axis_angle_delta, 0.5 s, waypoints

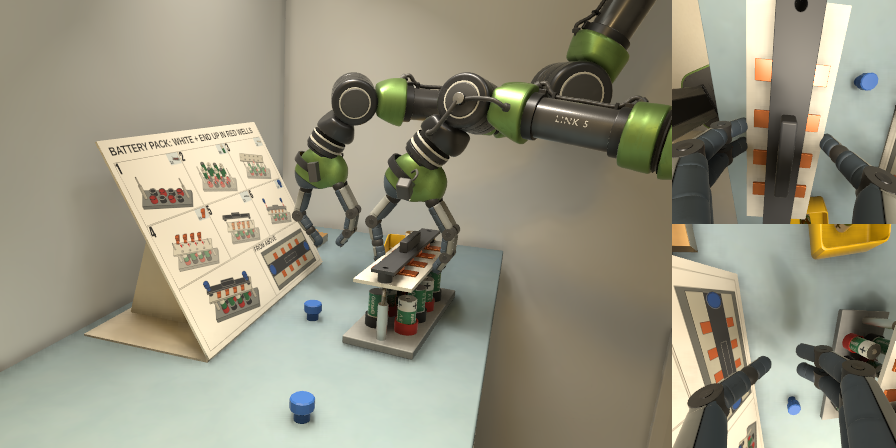R 622 -231 90, -17 5 -98, -94 29 17, 26, tips 0 -22 145, 12 21 147, -12 21 147. L 505 -99 101, 0 1 -100, 90 -43 -1, 74, tips 0 46 145, 12 -45 146, -12 -45 146. Base. Camera 642 675 348, -3 -97 -25, -100 2 4

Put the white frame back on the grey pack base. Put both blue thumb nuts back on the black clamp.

right position: 0.0 0.0 0.0; gripper: 2.7; thumb: 0.0 0.0 0.0; index: 0.0 -0.1 0.0; middle: 0.0 0.0 0.0
left position: 0.1 0.0 -1.5; gripper: 5.9; thumb: 0.0 -2.3 -0.3; index: 0.0 1.9 -0.3; middle: 0.0 1.8 -0.2
base: 0.0 0.0 0.0
